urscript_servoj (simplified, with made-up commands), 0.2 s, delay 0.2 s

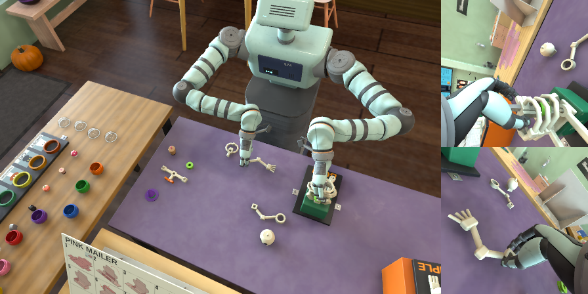R joints 90 39 -75 114 75 -106 123, 516 -3 33, 0 -1 -100, 100 10 0, 16, tips 14 22 107, 18 51 106, 3 50 107. L joints 84 71 -50 110 87 -117 86, 607 300 174, 3 39 -92, -100 -6 -6, 45, tips 14 -12 105, 19 -67 106, 3 -72 105. Torso joints 127. Base. Camera 1125 230 1098, -49 -28 -82, -40 91 -7
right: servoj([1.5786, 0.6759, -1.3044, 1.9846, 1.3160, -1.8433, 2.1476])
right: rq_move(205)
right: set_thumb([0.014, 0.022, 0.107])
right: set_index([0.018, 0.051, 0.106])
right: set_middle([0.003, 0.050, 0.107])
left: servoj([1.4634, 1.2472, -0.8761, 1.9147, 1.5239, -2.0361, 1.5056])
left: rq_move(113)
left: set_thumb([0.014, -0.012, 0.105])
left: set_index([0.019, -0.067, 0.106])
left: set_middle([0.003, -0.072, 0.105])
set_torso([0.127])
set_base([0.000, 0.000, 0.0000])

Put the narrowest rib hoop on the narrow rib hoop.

right: servoj([1.5153, 0.7887, -1.2221, 1.9506, 1.2343, -1.5195, 1.6264])
right: rq_move(253)
right: set_thumb([0.013, 0.031, 0.105])
right: set_index([0.018, 0.048, 0.105])
right: set_middle([0.003, 0.045, 0.105])
left: servoj([1.5650, 1.2075, -0.9076, 1.9356, 1.6457, -2.1541, 1.6307])
left: rq_move(61)
left: set_thumb([0.014, -0.004, 0.105])
left: set_index([0.018, -0.076, 0.105])
left: set_middle([0.003, -0.080, 0.105])
set_base([0.000, 0.000, 0.0001])
